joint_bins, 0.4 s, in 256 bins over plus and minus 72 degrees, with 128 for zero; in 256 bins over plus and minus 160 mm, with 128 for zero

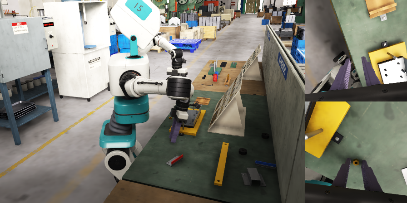R joints 112 55 -126 135 -79 74 69, 246 -223 18, -26 -2 -97, 6 -100 0, 32. L joints 130 53 -123 130 -71 76 -56, 339 212 117, 0 0 -100, 83 -56 0, 32. Torso joints 344. Base. Camera 82 -1355 668, 5 93 -36, 100 -7 -3

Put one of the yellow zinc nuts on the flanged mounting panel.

127 128 128 128 127 128 128 0 128 128 128 128 128 128 128 64 128 128 128 128
